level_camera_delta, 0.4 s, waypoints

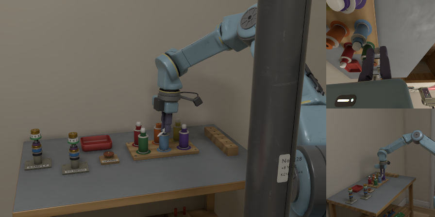R 13 394 1132, -6 100 -3, 44 0 -90, 13. Base. Camera 1297, 0 28 96, 100 0 0

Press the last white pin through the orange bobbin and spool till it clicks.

R495471533524466466487
